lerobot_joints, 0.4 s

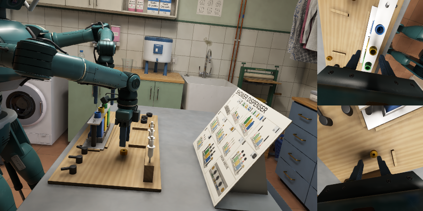R joints 93 32 -106 83 -86 77 -122, 525 -169 70, 0 0 -100, 14 99 0, 41. L joints 107 14 -104 97 -75 78 -9, 418 0 159, 0 -1 -100, -100 -3 0, 53. Torso joints 422. Base. Camera 590 -981 426, 5 96 -26, 99 -2 10
{"right_j1.pos": 93.4, "right_j2.pos": 32.4, "right_j3.pos": -105.8, "right_j4.pos": 83.4, "right_j5.pos": -85.5, "right_j6.pos": 76.6, "right_j7.pos": -121.8, "right_grip.pos": 37, "left_j1.pos": 107.3, "left_j2.pos": 14.4, "left_j3.pos": -104.4, "left_j4.pos": 97.3, "left_j5.pos": -74.5, "left_j6.pos": 78.0, "left_j7.pos": -9.0, "left_grip.pos": 49, "t1.pos": 421.6, "forward.pos": 0.0, "left.pos": 0.0, "turn_left.pos": 0.0}

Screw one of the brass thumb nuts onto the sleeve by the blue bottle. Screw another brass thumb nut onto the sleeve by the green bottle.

{"right_j1.pos": 91.5, "right_j2.pos": 30.2, "right_j3.pos": -106.3, "right_j4.pos": 82.3, "right_j5.pos": -86.7, "right_j6.pos": 74.7, "right_j7.pos": -120.4, "right_grip.pos": 37, "left_j1.pos": 108.4, "left_j2.pos": 18.5, "left_j3.pos": -106.9, "left_j4.pos": 85.2, "left_j5.pos": -71.7, "left_j6.pos": 80.7, "left_j7.pos": -11.5, "left_grip.pos": 49, "t1.pos": 421.5, "forward.pos": 0.0, "left.pos": 0.1, "turn_left.pos": 0.0}
